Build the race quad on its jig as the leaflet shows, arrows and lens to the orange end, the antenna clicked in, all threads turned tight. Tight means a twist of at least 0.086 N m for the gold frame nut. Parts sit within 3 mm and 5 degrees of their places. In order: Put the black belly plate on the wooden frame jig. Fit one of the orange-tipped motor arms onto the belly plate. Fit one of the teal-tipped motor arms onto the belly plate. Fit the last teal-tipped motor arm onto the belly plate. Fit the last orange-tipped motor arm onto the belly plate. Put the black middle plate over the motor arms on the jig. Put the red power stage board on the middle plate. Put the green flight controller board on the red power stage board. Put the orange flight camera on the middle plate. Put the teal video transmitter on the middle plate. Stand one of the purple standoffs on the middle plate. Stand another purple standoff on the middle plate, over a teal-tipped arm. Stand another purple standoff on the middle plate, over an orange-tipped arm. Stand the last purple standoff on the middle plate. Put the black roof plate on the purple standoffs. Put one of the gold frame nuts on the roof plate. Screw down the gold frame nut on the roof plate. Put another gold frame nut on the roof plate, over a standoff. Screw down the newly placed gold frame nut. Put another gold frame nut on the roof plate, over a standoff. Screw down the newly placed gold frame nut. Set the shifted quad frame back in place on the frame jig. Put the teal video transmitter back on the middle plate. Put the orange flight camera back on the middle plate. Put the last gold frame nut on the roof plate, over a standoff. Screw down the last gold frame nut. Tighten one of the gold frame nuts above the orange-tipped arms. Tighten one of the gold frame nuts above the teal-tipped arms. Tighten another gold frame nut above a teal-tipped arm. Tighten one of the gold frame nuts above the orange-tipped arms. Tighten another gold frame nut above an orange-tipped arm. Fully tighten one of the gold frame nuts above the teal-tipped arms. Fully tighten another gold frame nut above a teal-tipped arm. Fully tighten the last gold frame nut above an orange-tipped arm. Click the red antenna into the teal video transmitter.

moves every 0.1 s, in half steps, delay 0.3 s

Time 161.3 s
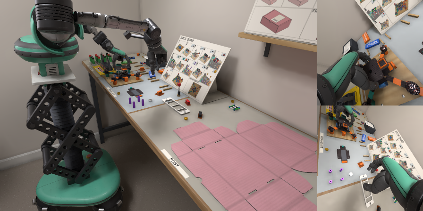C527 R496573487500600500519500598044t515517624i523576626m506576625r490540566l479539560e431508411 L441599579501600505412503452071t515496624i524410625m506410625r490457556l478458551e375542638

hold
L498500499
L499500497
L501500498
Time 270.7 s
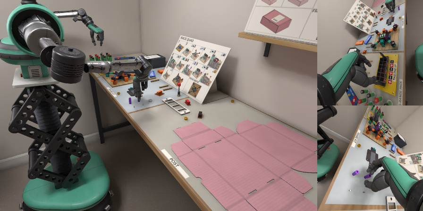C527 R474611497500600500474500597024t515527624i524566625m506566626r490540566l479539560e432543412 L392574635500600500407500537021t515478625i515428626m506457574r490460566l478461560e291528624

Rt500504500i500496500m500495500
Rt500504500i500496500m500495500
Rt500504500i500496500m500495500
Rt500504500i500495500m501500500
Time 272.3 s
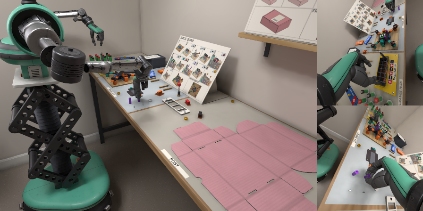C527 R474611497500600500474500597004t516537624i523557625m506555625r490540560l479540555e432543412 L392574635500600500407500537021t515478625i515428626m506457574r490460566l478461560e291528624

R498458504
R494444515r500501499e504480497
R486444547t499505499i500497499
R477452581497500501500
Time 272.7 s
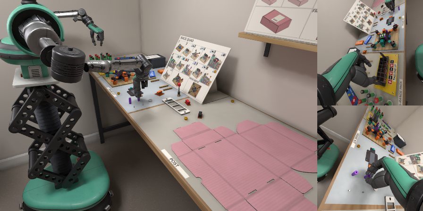C527 R474609497500600500474500597004t516537624i523557625m507555625r490541558l479541553e432543412 L393574635500600500407500537021t515478625i515428626m506457574r490460566l478461560e291528624

R470460605496500503500r500500501l500500501
R470464613496502503500
R467468614
R466468613497500501500
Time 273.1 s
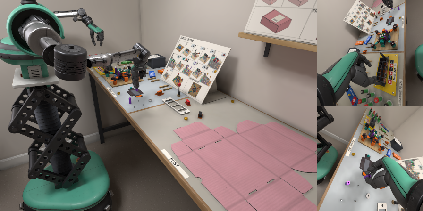C527 R471598506500600499474501597004t515537624i524556625m507555625r490542557l478541552e435543415 L392574635500600500407500537021t515478625i515428626m506457574r490460566l478461560e291528624

R466466613496500503500e545520597
R466466613
R467468614499502502500
R467468614499502502500t500507497
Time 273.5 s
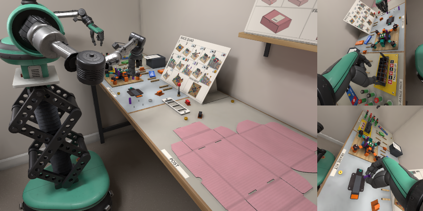C527 R465591530498600496475503597004t515537625i524556625m507555625r490542558l478541553e445552432 L393574635500600500407500537021t515478625i515428626m506457574r490460566l478461560e291528624

R467468610497500501500r500500499l501500499
R470470602497500501500t501508497i499497499m499495498r499501498
R473480588499500502500l500501498
R479496568499500502500
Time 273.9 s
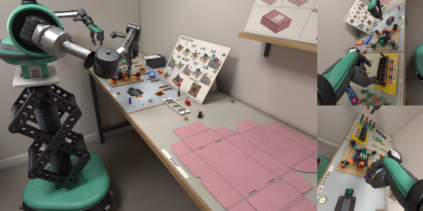C527 R457584555496600494476505597003t515537624i524556625m507555625r490542558l478541553e452554455 L393574635500600500407500537021t515478625i515428626m506457574r490460566l478461560e291528624

R487520541t500507498i499496499
R497538519t500506499i499497499m500497499
R500538504t500505499
R500526500r500500501l501499501
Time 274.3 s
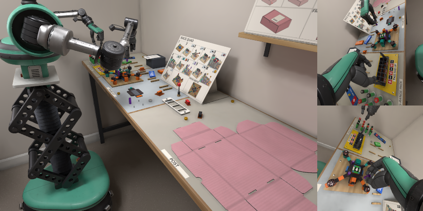C527 R451580574495600492475507597003t516538624i524556625m506554625r490543557l478542551e453552475 L392574635500600500407500537021t515478625i515428626m506457574r490460566l478461560e291528624

R500512500
R500504500l501499501
hold
hold
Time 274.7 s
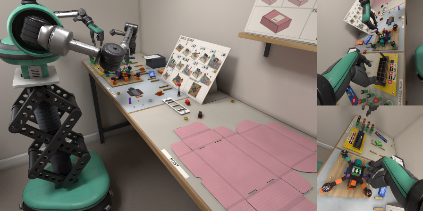C527 R451587576495600492475507597003t516537624i523556625m506554626r489543557l478542551e451555477 L393574635500600500407500537021t515478625i515428626m506457574r490460566l478461560e291528624

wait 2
R499500497505500496500e503496490
R497500496508500493500
R499504497
R499510497504500497500t499505498r500499501l500500501
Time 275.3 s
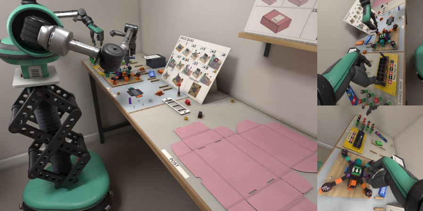C527 R451588576495600492475506597003t516537624i523556625m506554626r490543558l479541552e451555476 L392574635500600500407500537021t515478625i515428626m506457574r490460566l478461560e291528624

hold
R500502500
hold
hold
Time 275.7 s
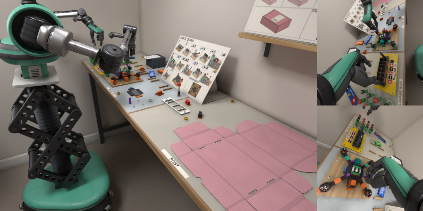C527 R451589576499600496476503597003t515537624i523556625m506554626r490542558l478541552e451556473 L392574635500600500407500537021t515478625i515428626m506457574r490460566l478461560e291528624

R500504500501500498500
R500508500504500497500
R498514499
R499518497
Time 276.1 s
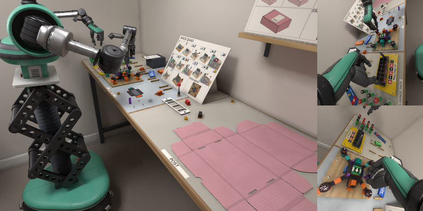C527 R451589576499600497476503597003t515537624i523556625m506554626r490542559l478541553e451556473 L392574635500600500407500537021t515478625i515428626m506457574r490460566l478461560e291528624

R501518498
R500514500
R500508500
hold
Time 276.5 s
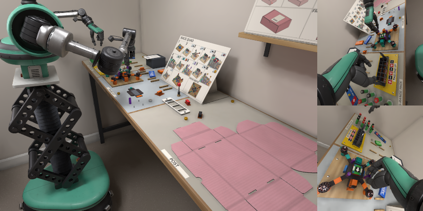C527 R451593576500600498476502597003t515537624i523556625m506554626r490542559l478541553e451558472 L392574635500600500407500537021t515478625i515428626m506457574r490460566l478461560e291528624

hold
hold
R500508500
R500516500503502499500
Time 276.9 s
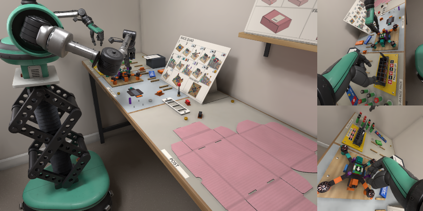C527 R451594576500600498476502597003t515537624i523556625m506554626r490542559l478541553e450558472 L392574635500600500407500537021t515478625i515428626m506457574r490460566l478461560e291528624

R498526499
R500528500
R500524500
R500516500
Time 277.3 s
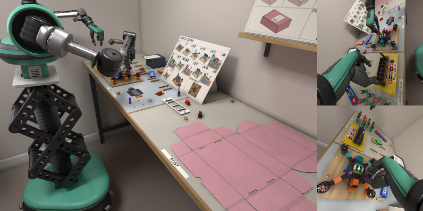C527 R451596576500600499476501597003t515537624i523556625m506554626r490542559l478541553e450559471 L392574635500600500407500537021t515478625i515428626m506457574r490460566l478461560e291528624

R500508500
R500502500
hold
hold
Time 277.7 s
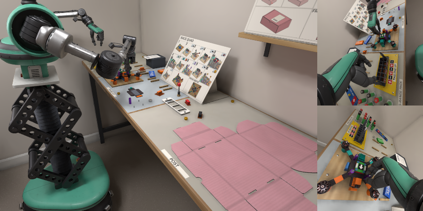C527 R451601576500600500476500597003t515537624i523556625m506554626r490542559l478541553e449561471 L392574635500600500407500537021t515478625i515428626m506457574r490460566l478461560e291528624

hold
hold
hold
hold
hold
hold
Rt501505499i500498499
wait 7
Rt500504499i500499500m500498499
Rt500501500m500499500
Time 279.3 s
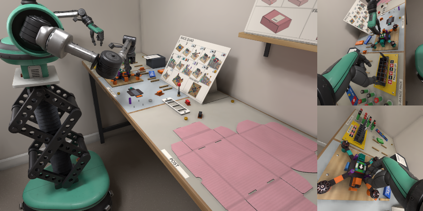C527 R451601576500600500476500597003t515537624i524556625m506554625r490542559l478541553e449561471 L392574635500600500407500537021t515478625i515428626m506457574r490460566l478461560e291528624

Rt500499500i500501500m500501500
Rt500499500m500501500
Rt500498500i500502500m500502500
Rt500498500i500503500m500503500
Rt500495500i500506500m500507500r500500501l500500501
Rt500492500i500509500m500511500r500500503l500499503
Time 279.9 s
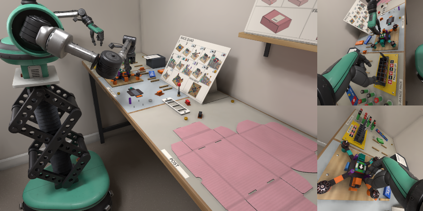C527 R451601576500600500476501597006t515535624i524557625m506555626r490542559l478541553e449561471 L392574635500600500407500537021t515478625i515428626m506457574r490460566l478461560e291528624

Rr500500504l501499504
Rl501499504
Rr500500502l501499503
Rr500500502l500500502
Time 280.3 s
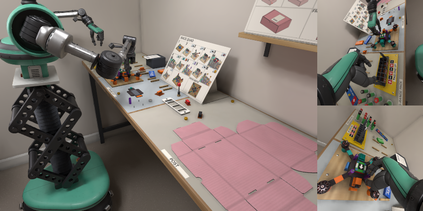C527 R451601576500600500476501597021t515529625i524565625m506565626r490542561l478540555e449562471 L392574635500600500407500537021t515478625i515428626m506457574r490460566l478461560e291528624

hold
Rr500500501
R500498500r500499501
R500488500
R500474500r500499501
R499452497
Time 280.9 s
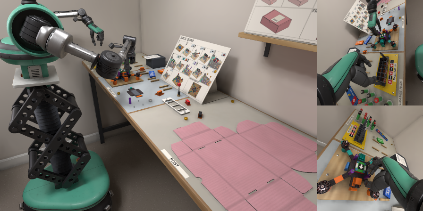C527 R451601576500600500476500597026t515526624i524567625m506568626r490542565l478539559e449562471 L392574635500600500407500537021t515478625i515428626m506457574r490460566l478461560e291528624

R500438487
R507448449
R514472407500498500500
R519494381e496488386
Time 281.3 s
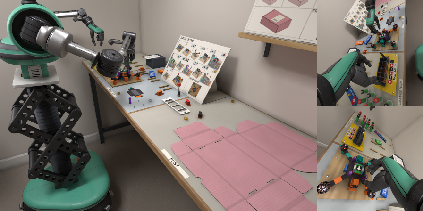C527 R451594576500600500476500597026t515526624i524567625m506568626r490540566l478539559e450560471 L392574635500600500407500537021t515478625i515428626m506457574r490460566l478461560e291528624

R521506370
R522510368
R521510370
R521512370499498502500
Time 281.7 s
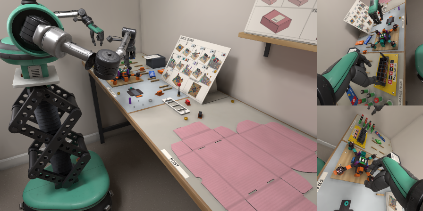C527 R454589556501600500476500597026t515526624i524567625m506568626r490540566l478539559e451557455 L393574635500600500407500537021t515478625i515428626m506457574r490460566l478461560e291528624

R521512370
R522512368
R522512368
R520512372
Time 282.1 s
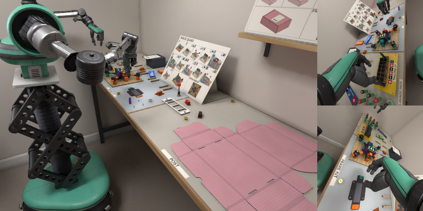C527 R458591528501600500475500597026t515526624i524567625m506568626r490540566l478539559e443551429 L392574635500600500407500537021t515478625i515428626m506457574r490460566l478461560e291528624

R519514383
R516532413
R511548447500498500500
R504546475
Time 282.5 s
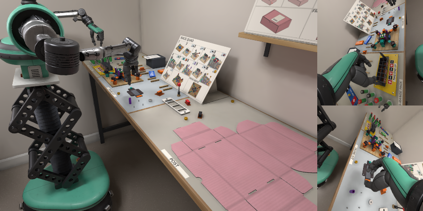C527 R463594501500600500475500597026t515526624i524567625m506568626r490540566l478539559e430536409 L392574635500600500407500537021t515478625i515428626m506457574r490460566l478461560e291528624

R501532494
R500516500
hold
hold
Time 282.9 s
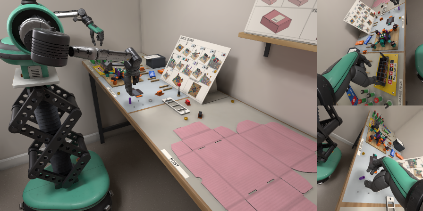C527 R464602491500600501474499597026t515526624i524567625m506568626r490540566l478539559e425529405 L392574635500600500407500537021t515478625i515428626m506457574r490460566l478461560e291528624

hold
R497510501
R497520501
R497526501
R497526501500502500500
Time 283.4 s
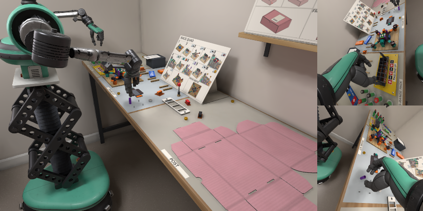C527 R464603491500600500474500597026t515526624i524567625m506568626r490540566l478539559e426529405 L392574635500600500407500537021t515478625i515428626m506457574r490460566l478461560e291528624

R498526499
R498522499
R500512500
hold
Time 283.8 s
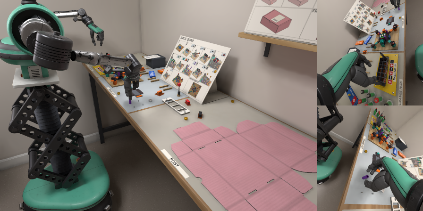C527 R464608491500600500475500597026t515526624i524567625m506568626r490540566l478539559e426531406 L392574635500600500407500537021t515478625i515428626m506457574r490460566l478461560e291528624

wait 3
Rt500503500i500499501m500496500
Rt500505500i500496501m500494500
Rt500505500i500495500m500494500
Rt500505500i500493500m500494500
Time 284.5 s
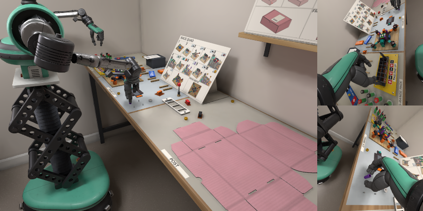C527 R464611491500600500475500597026t515526624i524567625m506568626r490540566l478539559e427533406 L392574635500600500407500537021t515478625i515428626m506457574r490460566l478461560e291528624

Rt500505500i500493500m500494500
Rt500505500i500494500m500494500
Rt500505500i500493500m500494500
Rt500505500i500493500m500494500
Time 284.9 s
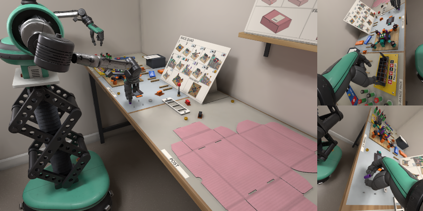C527 R464611491500600500475500597015t515532624i524562626m506561626r490540566l478539559e427533406 L392574635500600500407500537021t515478625i515428626m506457574r490460566l478461560e291528624

Rt500502499i499498499m500498499
Rt500506497i498497497m500497497r500500499l501500499
Rt501510496i498497497m500496496r500500497l501500497
Rm500496498
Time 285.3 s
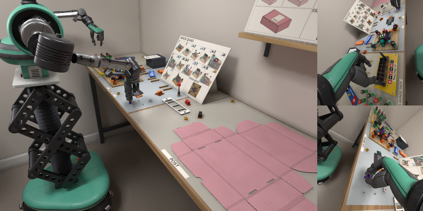C527 R464611491500600500475500597004t515536625i525555627m506554627r490540566l478539559e427533406 L392574635500600500407500537021t515478625i515428626m506457574r490460566l478461560e291528624

Rt501508498r500500497l501500497
Ri499495499r500500497
Rl500500498
Rr500500497l500500498
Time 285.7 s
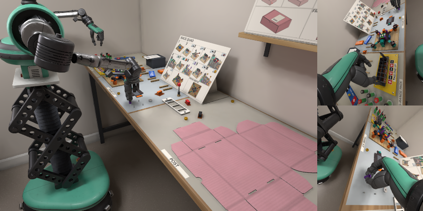C527 R464611491500600500475500597003t515537624i524556625m506555625r490540563l479539557e427533406 L393574635500600500407500537021t515478625i515428626m506457574r490460566l478461560e291528624

R500490500
R500478500r500501497l500501498
R499456506
R494442519500498500500
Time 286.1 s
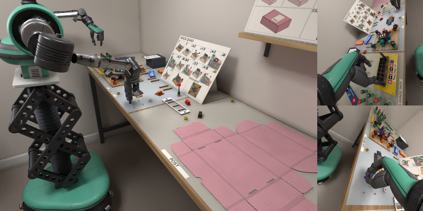C527 R464611491500600500475500597003t515537624i524556626m506555626r490540560l479540554e427533406 L392574635500600500407500537021t515478625i515428626m506457574r490460566l478461560e291528624

R487446552500496500500r500501499l500501499
R482458588497494501500
R478466611497492501500e553572556
R476470619500490500500r500501499l500501499
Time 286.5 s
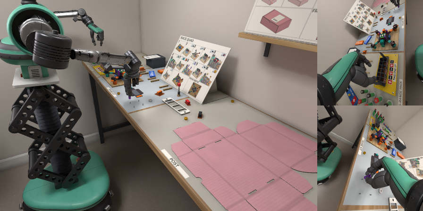C527 R463603493500600500474500597003t515537624i524555626m506555626r490541557l478541552e426530405 L392574635500600500407500537021t515478625i515428626m506457574r490460566l478461560e291528624

R475470621500490500500
R473472620500492500500
R473472620500492500500
R475472621500492500500
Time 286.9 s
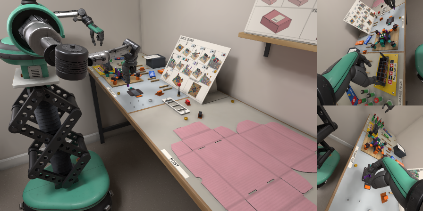C527 R459595514500600499469501595003t515537624i524555626m506555626r490542557l478542551e436544416 L393574635500600500407500537021t515478625i515428626m506457574r490460566l478461560e291528624

R475472621500492500500
R473470620500492500500e532506620
R474470618500492500500e525494621
R474472618500492500500
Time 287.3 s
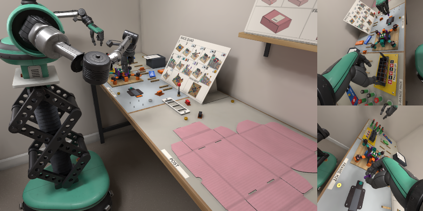C527 R454589540500600498463502593003t515537624i524555626m506555626r490542556l478542551e447555439 L392574635500600500407500537021t515478625i515428626m506457574r490460566l478461560e291528624

R475472616500490500500
R476474610501492498500
R481484594503494499500
R485498574503494499500
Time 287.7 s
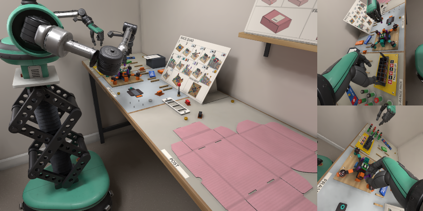C527 R448583566500600497457503590003t515537624i524555626m506555626r490542556l478542551e453555466 L393574635500600500407500537021t515478625i515428626m506457574r490460566l478461560e291528624

R491522545
R497538521
R499540506
R500528500500500500500
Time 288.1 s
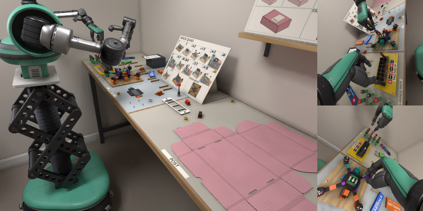C527 R444580586500600497452503588003t515537624i524555626m506555626r490542556l478542551e450551487 L392574635500600500407500537021t515478625i515428626m506457574r490460566l478461560e291528624

R501514498
hold
hold
hold
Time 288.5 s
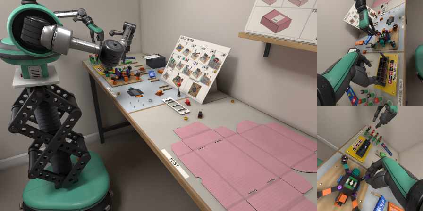C527 R443587589500600497452503588003t515537624i524555626m506555626r490542556l478542551e449554490 L393574635500600500407500537021t515478625i515428626m506457574r490460566l478461560e291528624

hold
R500506500
R501514503
R499518502
R500516500
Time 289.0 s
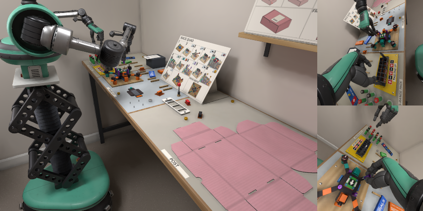C527 R443588589500600497452503588003t515537624i524555626m506555626r490542556l478542551e449554489 L392574635500600500407500537021t515478625i515428626m506457574r490460566l478461560e291528624

R501510498
hold
hold
hold
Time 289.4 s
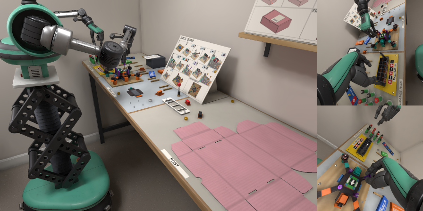C527 R444591589500600497452503588003t515537624i524555626m506555626r490542556l478542551e448555489 L392574635500600500407500537021t515478625i515428626m506457574r490460566l478461560e291528624

R500504500
R499510502
R497512501
R498512499
hold
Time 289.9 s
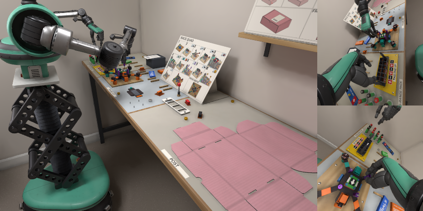C527 R444592589500600497452503588003t515537624i524555626m506555626r490542556l478542551e448556489 L392574635500600500407500537021t515478625i515428626m506457574r490460566l478461560e291528624

hold
hold
R502508501502500501500
R503518499
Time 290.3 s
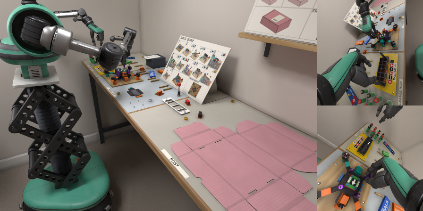C527 R443594589500600497452503588003t515537624i524555626m506554626r490542556l478542551e447557489 L392574635500600500407500537021t515478625i515428626m506457574r490460566l478461560e291528624

R501526498e499504497
R500528500
R500522500
R500516500t500506498i500497498m500497498r499501500
R500508500t500505499i500497499r499500501l501499501
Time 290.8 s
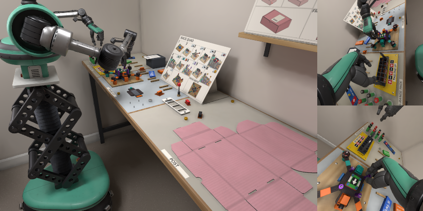C527 R444598589500600498452502588003t515537624i524555626m506554626r490542556l478542551e447558489 L392574635500600500407500537021t515478625i515428626m506457574r490460566l478461560e291528624

hold
Rm500497499r500500502l501499502
Rr500500501
hold
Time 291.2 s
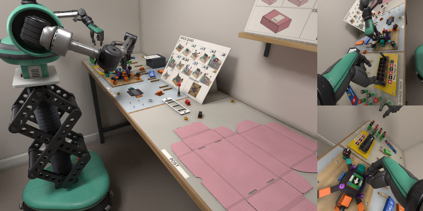C527 R444601589500600498452502588003t515537624i524555625m506554625r490543556l478542551e446559488 L392574635500600500407500537021t515478625i515428626m506457574r490460566l478461560e291528624

hold
Rt501506498
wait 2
Rt501506498
Rr500500499l500500499
Rt501507498
Rt500504499i499498499m500498499
Rt500501500i500499500m500499500r500500501l500500501
Rt500499500i500501500m500501500r500500501
Rt500499500i500502500m500502500
Rt500498500i500503500m500503500
Rt500497500i500503500m500503500
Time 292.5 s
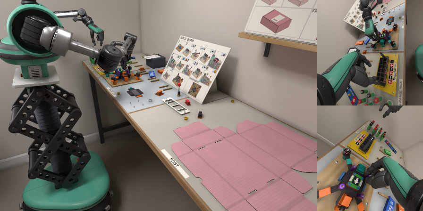C527 R444601589500600498452502588004t515536624i524556626m506555626r490542557l478541552e446559488 L392574635500600500407500537021t515478625i515428626m506457574r490460566l478461560e291528624

Rt500493500i500508500m500508500r500500502l500500501
Rt500488500i500512500m500513500r500498503l501498503
Rt500485500i499515500m500516500r500498504l501499503
Rt500483500i499516500m500517500r500498503
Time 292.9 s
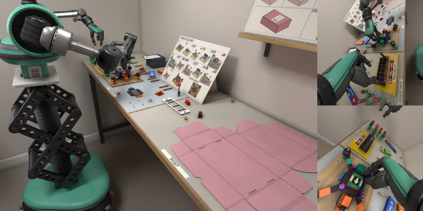C527 R444602589500600498452502588009t515534625i524558626m506558626r490542558l478541553e446559488 L392574635500600500407500537021t515478625i515428626m506457574r490460566l478461560e291528624

Rt500482500i500517500m500517500r500499503l500500502
Rt500486500i500514500m500514500r500500502
Rr500500502l500500502
hold
